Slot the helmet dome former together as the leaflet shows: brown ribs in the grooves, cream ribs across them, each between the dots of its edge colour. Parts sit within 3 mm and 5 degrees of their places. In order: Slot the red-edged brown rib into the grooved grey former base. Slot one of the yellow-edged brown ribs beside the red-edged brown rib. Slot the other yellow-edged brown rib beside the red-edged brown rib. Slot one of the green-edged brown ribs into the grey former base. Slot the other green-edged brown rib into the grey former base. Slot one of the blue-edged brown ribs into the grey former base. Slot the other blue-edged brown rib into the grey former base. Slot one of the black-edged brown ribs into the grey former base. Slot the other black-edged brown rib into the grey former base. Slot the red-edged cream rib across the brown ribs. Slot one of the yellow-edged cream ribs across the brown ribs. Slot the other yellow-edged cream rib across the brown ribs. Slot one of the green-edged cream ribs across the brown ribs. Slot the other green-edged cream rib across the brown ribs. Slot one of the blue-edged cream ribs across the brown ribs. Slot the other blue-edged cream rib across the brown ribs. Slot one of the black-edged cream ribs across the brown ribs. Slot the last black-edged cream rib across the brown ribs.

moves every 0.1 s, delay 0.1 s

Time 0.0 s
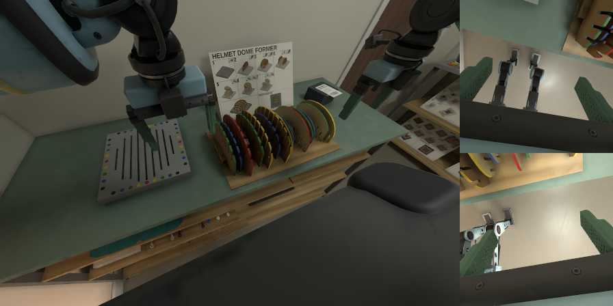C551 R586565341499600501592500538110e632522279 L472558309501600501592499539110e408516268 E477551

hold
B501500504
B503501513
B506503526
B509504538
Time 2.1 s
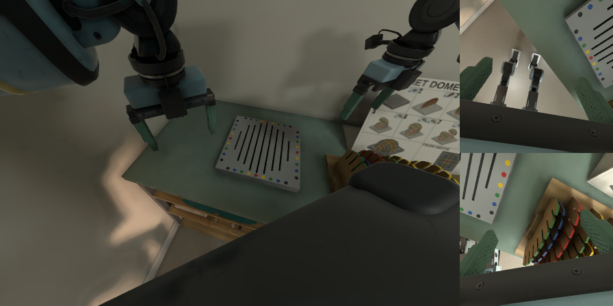C551 R586565341500600501592500538110e633521279 L472558309501600501592499539110e408516268 E477551

hold
hold
E499500
E486494
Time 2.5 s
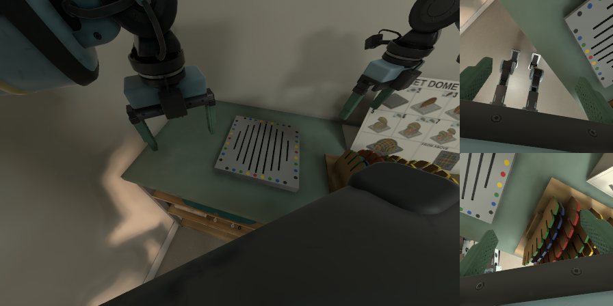C551 R586565341499600501592500538110e633522280 L472558309501600501592499539110e408516268 E477551

E459482
E429469
E411462
E414463
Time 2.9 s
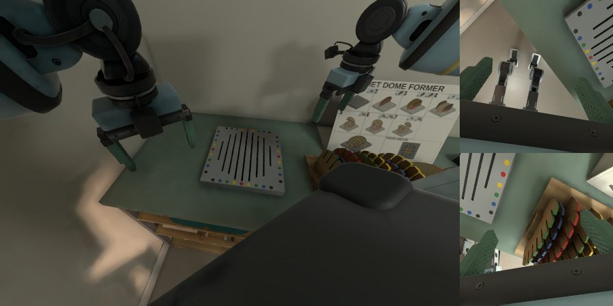C546 R558567357499600501581500559110e618523309 L455560300500600501581499559110e402518245 E463545

E439474
hold
hold
hold
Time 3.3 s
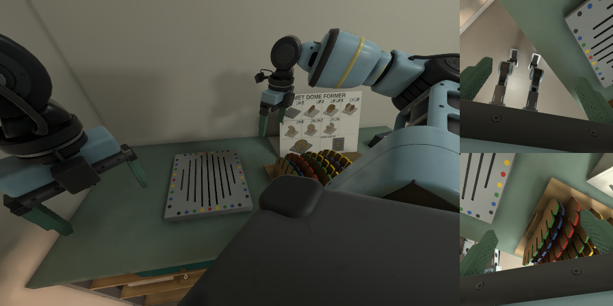C540 R531569367499600500567500574110e599525332 L442562289500600501566499575110e401519225 E451540

hold
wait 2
R504500498500500500460e503499497
R509501495500502500460e508496492
R516502491500506500460e514487483
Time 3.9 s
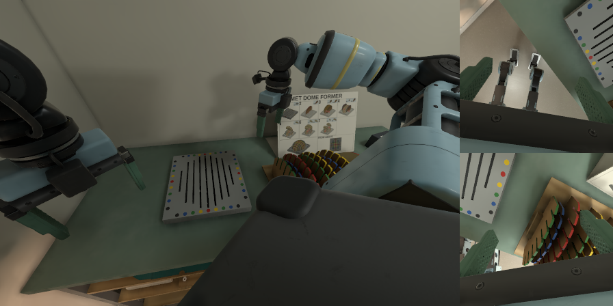C540 R532569366499600500567500574089e600524330 L442562289500600501566499575110e401519224 E451540

R523503488500510500460
R528503484500515500460
R529503482500517500460e521484468
R529503481499518500460
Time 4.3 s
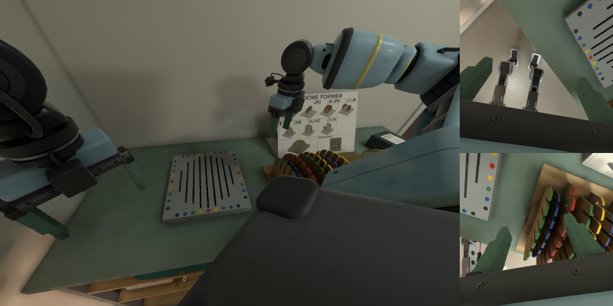C540 R543570360499600501581500559064e609517318 L442562289500600501566499575110e401519224 E451540

R528503481499518500460
R528503480500518499466
R527503479500518499500
R525503481499516500500
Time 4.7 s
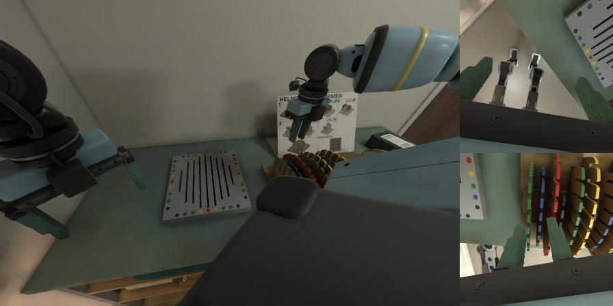C540 R553572352500600501592500539016e615509303 L442562289500600501566499575110e401519224 E451540

R521504483499514500500
R515511487500511500500
R510518492500508499500
R506522496
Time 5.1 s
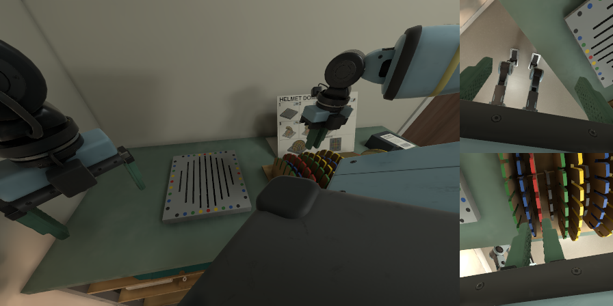C540 R561576346500600500598500520016e617507294 L442562289500600501566499575110e401519224 E451540

R502522499
R500516500
R500510500
hold
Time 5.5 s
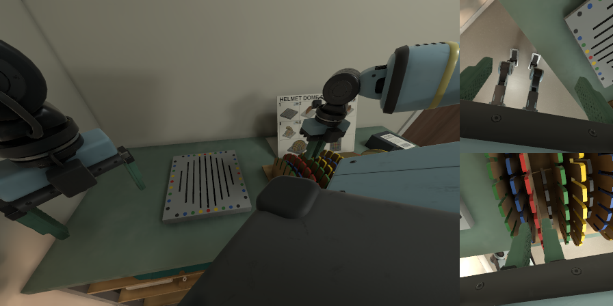C540 R562583345500600500598500519016e617508295 L442562289500600501566499575110e401519224 E451540

hold
R500500500
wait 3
R500503500
R499508500500501501500
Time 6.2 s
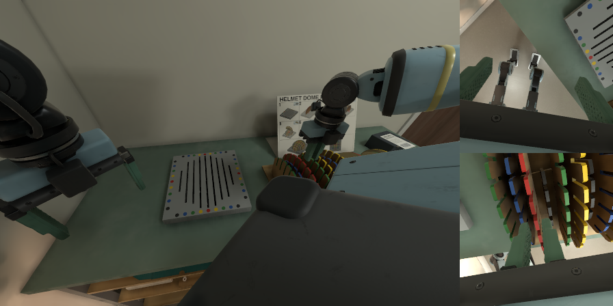C540 R562584345500600500598500519016e617508295 L442562289500600501566499575110e401519224 E451540

R498516499
R499521499499501500500
R499523499
R500522500
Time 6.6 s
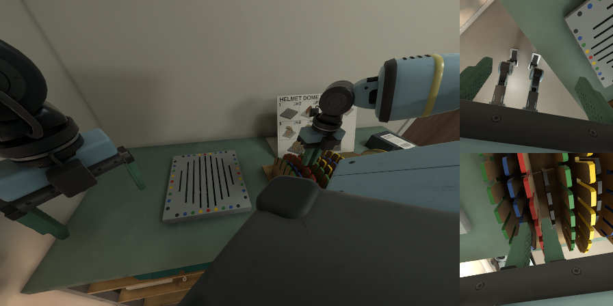C540 R562592345500600499599500517016e617509299 L442562289500600501566499575110e401519224 E451540

R500517500e501506506
R500510499
R500504500
R500501500
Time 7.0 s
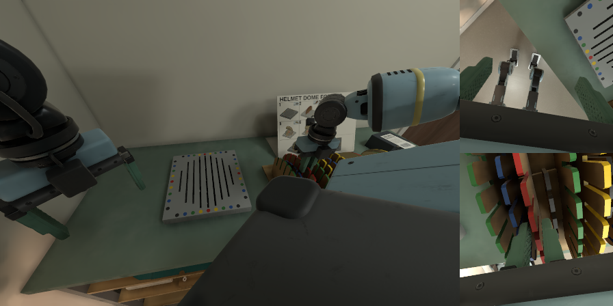C540 R562598344500600499599500517016e617511301 L442562289500600501566499575110e401519224 E451540

hold
R500500500500500500484
hold
hold
